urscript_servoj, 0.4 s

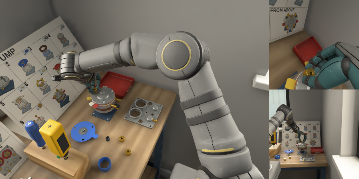R joints 51 47 50 86 -78 68 101, 535 -233 105, 0 0 -100, 19 -98 0, 10, tips 13 27 104, 21 49 105, 4 50 104. Torso joints 573. Base. Camera 143 204 638, 33 -64 -69, -90 -43 -3
servoj([0.8939, 0.8149, 0.8768, 1.4968, -1.3609, 1.1857, 1.7704])
rq_move(222)
set_thumb([0.013, 0.027, 0.104])
set_index([0.021, 0.049, 0.105])
set_middle([0.004, 0.050, 0.104])
set_torso([0.573])
set_base([0.000, 0.000, 0.0000])

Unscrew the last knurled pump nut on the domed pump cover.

servoj([1.3101, 0.8272, 1.1264, 1.7072, -1.3344, 0.6526, 0.8844])
rq_move(255)
set_thumb([0.015, 0.045, 0.097])
set_index([0.018, 0.039, 0.102])
set_middle([0.004, 0.042, 0.101])
set_torso([0.572])
